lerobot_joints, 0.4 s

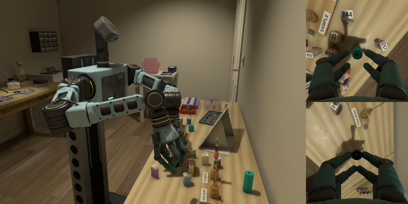R joints 81 57 -71 93 -109 86 -137, 581 -323 172, 34 -6 -94, 93 -16 34, 18, tips 19 -17 130, 19 17 131, -19 6 127, -19 -7 127. L joints 77 -9 -75 60 -111 94 -72, 491 -113 99, 5 -5 -100, -75 -66 0, 33, tips 19 24 131, 19 -25 131, -19 -25 131, -19 24 131. Torso joints 655. Base. Camera 826 -926 575, -45 85 -28, 89 46 -1
{"right_j1.pos": 80.6, "right_j2.pos": 57.3, "right_j3.pos": -71.2, "right_j4.pos": 92.5, "right_j5.pos": -108.5, "right_j6.pos": 86.3, "right_j7.pos": -137.1, "right_grip.pos": 16, "right_thumb_x.pos": 18.8, "right_thumb_y.pos": -17.4, "right_thumb_z.pos": 130.4, "right_index_x.pos": 18.6, "right_index_y.pos": 17.0, "right_index_z.pos": 130.9, "right_middle_x.pos": -18.6, "right_middle_y.pos": 5.6, "right_middle_z.pos": 126.8, "right_ring_x.pos": -18.6, "right_ring_y.pos": -6.9, "right_ring_z.pos": 127.2, "left_j1.pos": 76.8, "left_j2.pos": -9.1, "left_j3.pos": -75.2, "left_j4.pos": 60.1, "left_j5.pos": -111.4, "left_j6.pos": 93.7, "left_j7.pos": -72.3, "left_grip.pos": 29, "left_thumb_x.pos": 18.9, "left_thumb_y.pos": 24.3, "left_thumb_z.pos": 130.6, "left_index_x.pos": 18.6, "left_index_y.pos": -24.8, "left_index_z.pos": 130.5, "left_middle_x.pos": -18.6, "left_middle_y.pos": -24.8, "left_middle_z.pos": 130.6, "left_ring_x.pos": -18.6, "left_ring_y.pos": 24.4, "left_ring_z.pos": 130.6, "t1.pos": 655.3, "forward.pos": 0.0, "left.pos": 0.0, "turn_left.pos": 0.0}

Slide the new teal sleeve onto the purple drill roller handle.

{"right_j1.pos": 80.6, "right_j2.pos": 57.3, "right_j3.pos": -71.2, "right_j4.pos": 92.5, "right_j5.pos": -108.5, "right_j6.pos": 86.3, "right_j7.pos": -137.1, "right_grip.pos": 3, "right_thumb_x.pos": 18.8, "right_thumb_y.pos": -5.9, "right_thumb_z.pos": 126.6, "right_index_x.pos": 18.6, "right_index_y.pos": 0.1, "right_index_z.pos": 124.1, "right_middle_x.pos": -18.6, "right_middle_y.pos": -0.1, "right_middle_z.pos": 124.1, "right_ring_x.pos": -18.6, "right_ring_y.pos": -2.2, "right_ring_z.pos": 125.0, "left_j1.pos": 74.5, "left_j2.pos": -9.0, "left_j3.pos": -77.0, "left_j4.pos": 59.6, "left_j5.pos": -112.4, "left_j6.pos": 91.0, "left_j7.pos": -72.5, "left_grip.pos": 26, "left_thumb_x.pos": 17.9, "left_thumb_y.pos": 24.2, "left_thumb_z.pos": 130.6, "left_index_x.pos": 18.6, "left_index_y.pos": -23.7, "left_index_z.pos": 130.5, "left_middle_x.pos": -18.6, "left_middle_y.pos": -23.6, "left_middle_z.pos": 130.6, "left_ring_x.pos": -18.6, "left_ring_y.pos": 23.4, "left_ring_z.pos": 130.6, "t1.pos": 655.3, "forward.pos": -0.1, "left.pos": 0.0, "turn_left.pos": 0.0}
